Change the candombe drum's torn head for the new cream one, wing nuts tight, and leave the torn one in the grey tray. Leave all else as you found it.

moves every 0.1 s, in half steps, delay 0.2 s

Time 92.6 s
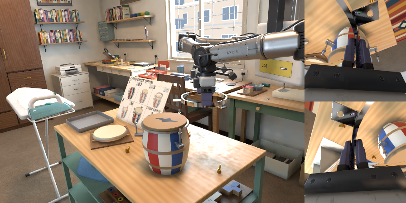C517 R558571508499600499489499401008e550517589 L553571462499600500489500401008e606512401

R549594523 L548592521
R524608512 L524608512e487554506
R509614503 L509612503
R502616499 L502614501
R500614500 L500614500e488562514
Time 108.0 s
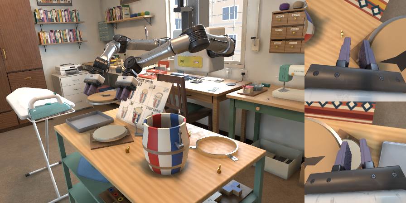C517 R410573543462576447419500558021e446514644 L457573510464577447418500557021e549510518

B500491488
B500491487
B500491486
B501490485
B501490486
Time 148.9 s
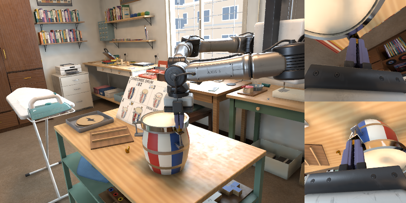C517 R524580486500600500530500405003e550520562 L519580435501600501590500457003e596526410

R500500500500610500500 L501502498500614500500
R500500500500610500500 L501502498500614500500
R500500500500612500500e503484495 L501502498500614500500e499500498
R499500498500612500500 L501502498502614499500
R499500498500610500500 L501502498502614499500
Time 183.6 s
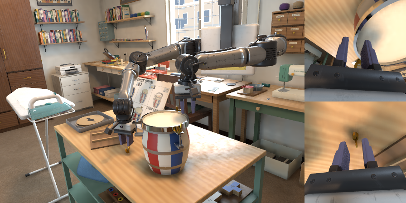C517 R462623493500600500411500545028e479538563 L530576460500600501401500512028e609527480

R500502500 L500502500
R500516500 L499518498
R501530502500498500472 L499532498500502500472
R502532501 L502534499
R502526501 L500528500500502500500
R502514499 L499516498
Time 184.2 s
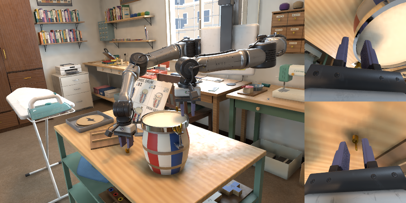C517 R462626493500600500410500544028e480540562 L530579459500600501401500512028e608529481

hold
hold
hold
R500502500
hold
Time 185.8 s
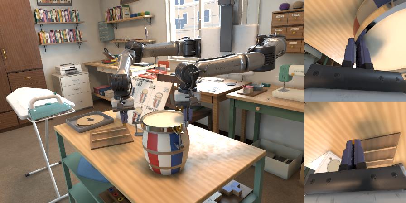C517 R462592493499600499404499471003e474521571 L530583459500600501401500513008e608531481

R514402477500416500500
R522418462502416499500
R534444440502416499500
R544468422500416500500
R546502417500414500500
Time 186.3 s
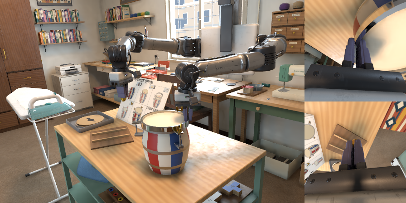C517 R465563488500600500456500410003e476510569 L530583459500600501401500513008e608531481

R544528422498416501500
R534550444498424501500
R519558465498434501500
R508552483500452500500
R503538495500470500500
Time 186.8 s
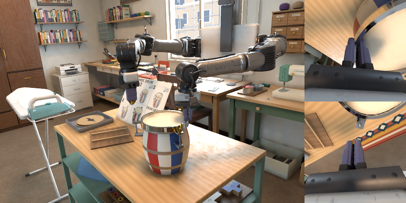C517 R477566468500600500538500408003e491517548 L530583459500600501401500513008e608531481

R502520499498484501500
hold
R500500500
hold
R502502499
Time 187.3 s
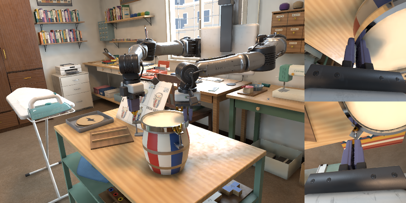C517 R477573466500600499556499417003e491520547 L530583459500600501401500513008e608531481

R501506498
R501510498
R501510498
R501510498
R502510499
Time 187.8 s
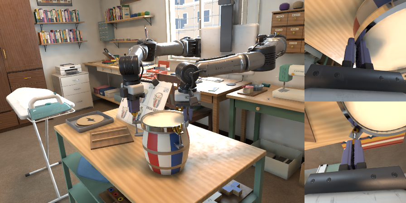C517 R477574466500600500556499417003e491521546 L530583459500600501401500513008e608531481

R500510500
R500512500
R502512499
R502510501
R500512500
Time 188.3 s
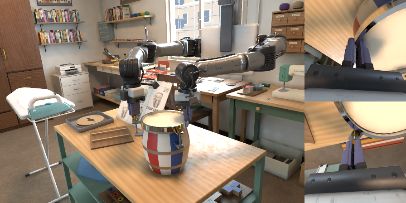C517 R477577466500600499556499417003e492522546 L530583459500600501401500513008e608531481

R500516500
R502496499
hold
hold
hold
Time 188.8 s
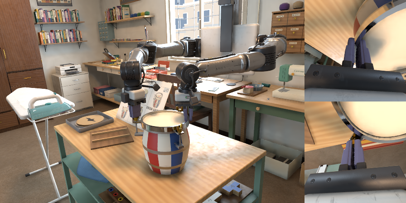C517 R478579466499600499556500417003e492523546 L530583459500600501401500513008e609531481

hold
hold
L504500499
R502504499
R499504498
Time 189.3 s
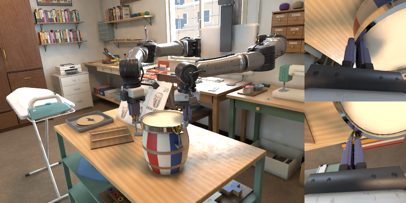C517 R477577466500600499556499417003e492522546 L529583459500600501401500513008e608531481

R499504498
R501504498
R503504497
R506504498
R506504500500500500500
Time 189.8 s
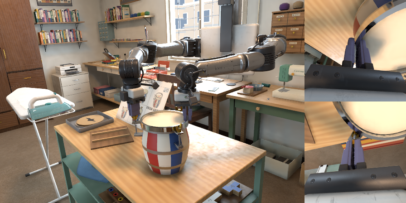C517 R477577466500600500556500417003e492523546 L529583460500600501401500513008e608531481

hold
R505504503
R503504503
R501504502
R498502501
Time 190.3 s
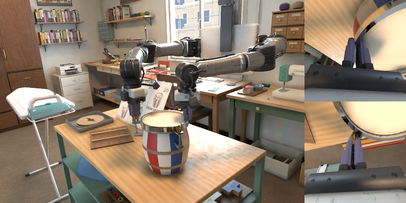C517 R478578466500600500556500417003e491522546 L529583459500600501401500513008e608531481

R498500499
R499500496
R501500496
hold
R502500499
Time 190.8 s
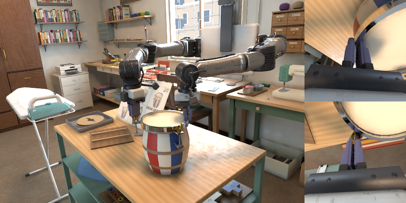C517 R477578466500600500556500417003e492523546 L529583459500600501401500513008e608531481

R502502499
R502506499
R502508499
R502508499
R500508500
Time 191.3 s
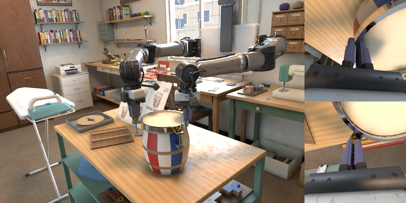C517 R478579466500600500556500417003e492523546 L530583459500600501401500513008e608531481

R500506500
R502506499
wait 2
R502506499500548500500
R502506499500596500500
R502506499500612500500
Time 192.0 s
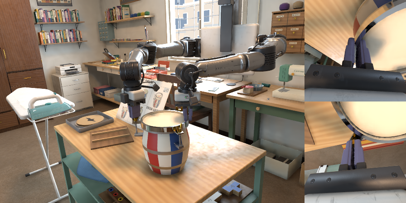C517 R478580466500600500543500410003e492524546 L530583459500600501401500513008e608531481

R502506499500614500500
R502506499500616500500
R502506499500616500500
R501506498500614500500
R501506498500614500500e505490496
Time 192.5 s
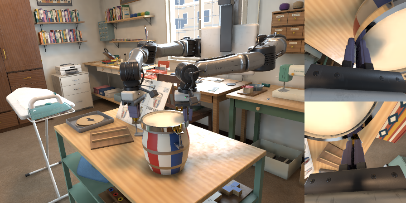C517 R478580466500600500450500413003e492523546 L530583459500600501401500513008e608531481

R502506499500614500500
R502506499500614500500
R502506499500614500500
R501506498500614500500
R499506498500616500500
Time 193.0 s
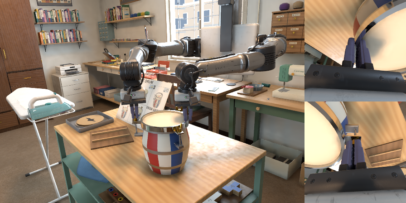C517 R478580466500600500400500503003e492521546 L530583459500600501401500513008e608531481

R499506498500616500500
R500506500500614500500
R500506500500614500500
R500506500500616500500
R500504500500616500500
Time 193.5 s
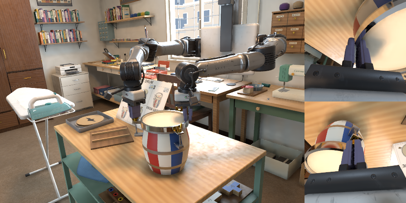C517 R478580466500600500455500590003e493520545 L529583459500600501401500513008e608531481

R500504500500614500500
R500504500499614498540
R500504500499614498540e505492494
R500504500500608500540
R500504500500570500540
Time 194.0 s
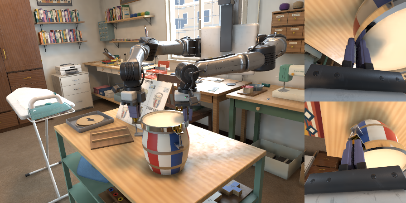C517 R478580466500600500567500575004e494518545 L529583459500600501401500513008e608531481

R502500499499518498532
R500500500499456498500
R500502500500406500500
R502502499500386500500
R502500499500382500500
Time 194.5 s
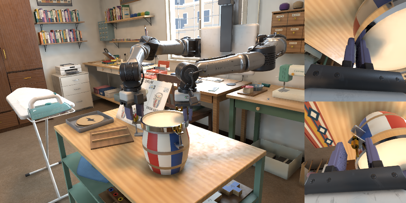C517 R478580466500600500563500578045e494518545 L530583459500600501401500513008e608531481

R500500500500384500500
R500500500500384500500
R502502499500382500500
R502502499498382501500
R500500500500382500500
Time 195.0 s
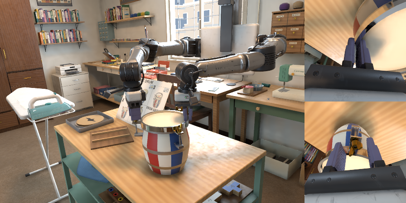C517 R478580466500600500468500595045e493520545 L530583459500600501401500513008e608531481

R500500500500384500460
R502500499500384500460e500500500
R502500499500382500460
R502500499500382500460
R500502500500392500500
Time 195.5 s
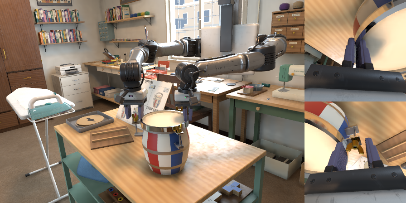C517 R478580466500600500400500500031e493522545 L530583459500600501401500513008e608531481

R500500500500434500500
R500500500500480500500
R498500501500502500500
R498500501500514500500
R498500501500550500500
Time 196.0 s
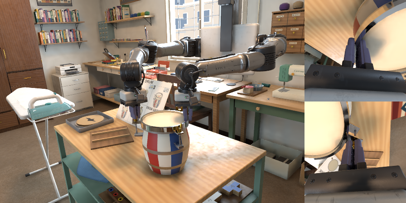C517 R478580466500600500413500451003e492523545 L530583459500600501401500513008e608531481

R498500501500588500500
R500500500500610500500
R501500502500616500500
R501500502500616500500e501488498
R500500500500616500500
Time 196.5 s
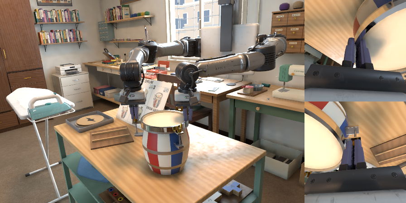C517 R478580466500600500404500529003e492522545 L530583459500600501401500513008e608531481

R502500499500618500500
R502500499500618500500
R502500499500616500500
R502500499500616500500
R502500499500616500500
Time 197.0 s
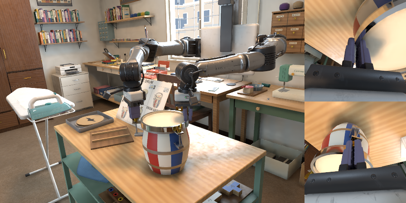C517 R477580466500600500484500599003e493520545 L530583459500600501401500513008e608531481

R504500499500616500540
R503500497500616500540
R501500498500610500540e507492494
R502500499500570500540
R502500499500518500540
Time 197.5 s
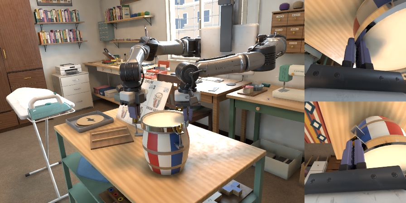C517 R477580466500600500574500567003e493519545 L530583459500600501401500513008e608531481

R500500500500456500535
R500502500500406500500
R500502500500386500500
R500500500500384500500
R500500500500384500500
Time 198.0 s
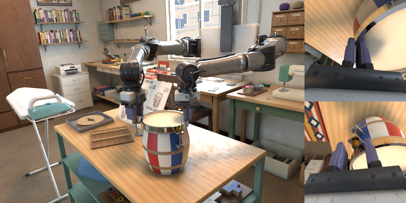C517 R478580466500600500553500585042e494519545 L530583459500600501401500513008e608531481

R500500500500382500500
R500500500500382500500
R502500499500382500500
R502502499500382500500e501500502
R500502500500384500460
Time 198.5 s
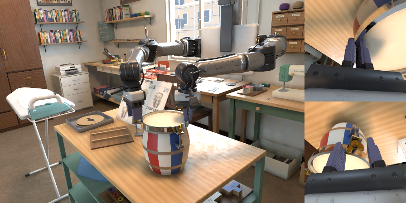C517 R478580466500600500447500585045e493521545 L530583459500600501401500513008e608531481

R500500500500384500460
R500500500500384500460
R500500500498382501460
R500500500500390500467
R500500500500432500500
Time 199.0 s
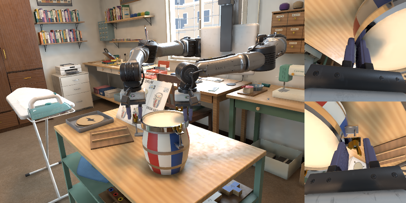C517 R478580466500600500401500489028e493522545 L530583459500600501401500513008e608531481

hold
hold
R500500500500500500500
hold
R500500500500508500500
R500500500500550500500
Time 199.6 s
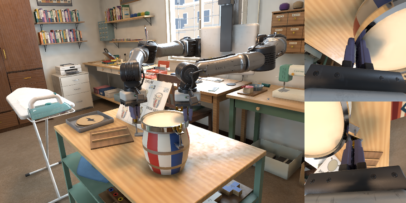C517 R478580466500600500413500450003e492523546 L530583459500600501401500513008e608531481

R500500500500594500500
R500500500500614500500
R500502500500616500500e504488499
R500502500500616500500
R500502500500616500500
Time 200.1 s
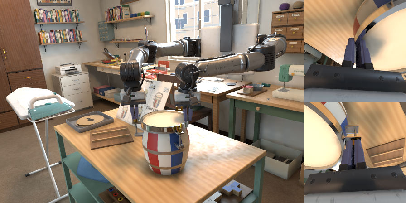C517 R478580466500600500402500518003e493521545 L530583459500600501401500513008e608531481

R500502500500616500500
R500502500500618500500
R500502500500618500500
R500500500500616500500
R500500500500616500500
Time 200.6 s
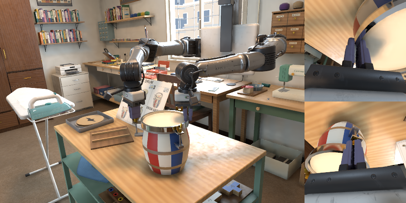C517 R478580466500600500473500596003e493520545 L530583459500600501401500513008e608531481

R500502500500616500540
R500502500500616500540
R500502500500610500540
R500500500500570500540
R502498499500518500532
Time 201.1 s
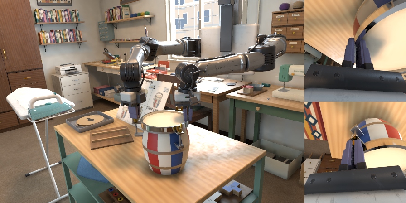C517 R478580466500600500567500575004e493519545 L530583459500600501401500513008e608531481

R502500499500456500500
R500502500500406500500
R500502500499386498500e499504502
R500500500500382500500
R502498499500382500500
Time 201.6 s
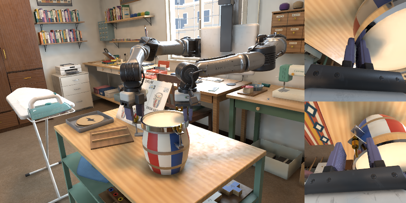C517 R478581466500600500554500584045e493519545 L530583459500600501401500513008e608531481

R502500499500382500500
R500500500500384500500
R500502500500384500500
R500502500500382500500
R500500500500382500460
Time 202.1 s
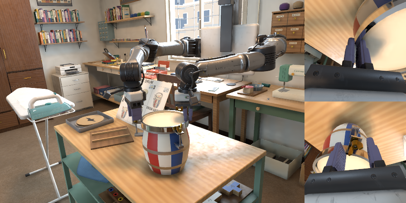C517 R478580466500600500457500590045e493521545 L530583459500600501401500513008e608531481

R500500500500384500460
R502500499498384501460
R502500499500382500500
R500500500500390500460e500500500
R500502500499434498500
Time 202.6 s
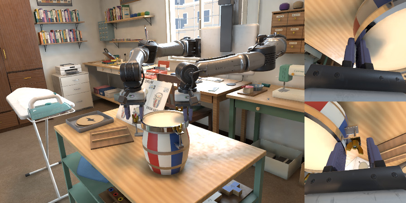C517 R478580466500600500400500501040e492522546 L530583459500600501401500513008e608531481

R500500500500482500500
hold
R500500500500512500500
R500500500500550500500
R500500500500590500500
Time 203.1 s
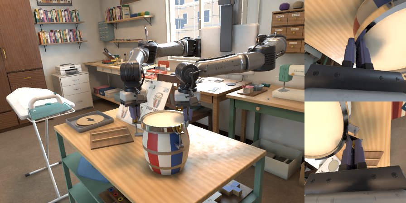C517 R478580466500600500412500453003e492523545 L530583459500600501401500513008e608531481

R500500500500608500500
R500500500500614500500
R500500500500616500500
R500500500500616500500
R500500500500616500500e503490497
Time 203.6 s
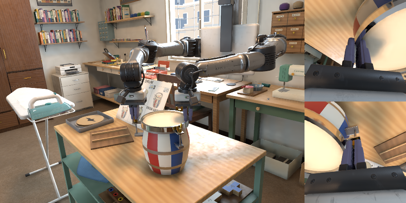C517 R478581466500600500404500529003e492522545 L530583459500600501401500513008e608531481

R500500500500618500500
R500500500500618500500
R500500500500616500500
R500500500500616500500
R500500500500616500540
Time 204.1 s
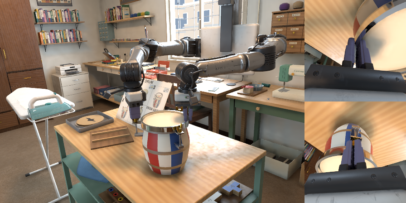C517 R478581466500600500495500600003e493520545 L530583459500600501401500513008e608531481

R500500500500616500540
R500500500500610500540e505488496
R500500500500570500540
R500500500500518500540
R500500500500456500500
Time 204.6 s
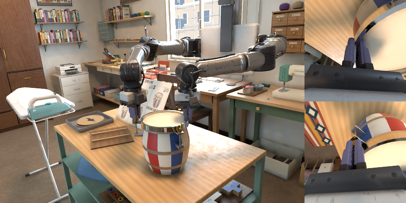C517 R478581466500600500584500555009e494518544 L530583459500600501401500513008e608531481

R500500500500406500500
R502502499500386500500
R502502499500384500500
R500500500500382500500
R500500500500382500500
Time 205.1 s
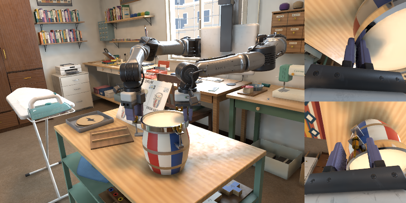C517 R478581466500600500534500594045e493520545 L530583459500600501401500513008e608531481

R502500499500382500500
R502500499500382500500
R500500500500382500500
R500500500500384500460
R500500500500384500460
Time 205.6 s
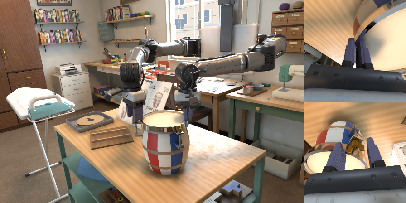C517 R478581466500600500429500571045e493522545 L530583459500600501401500513008e608531481

R500500500500382500460
R500502500500382500461
R501502502500392500500e499496502
R500500500500434500500
R500498500500478500500
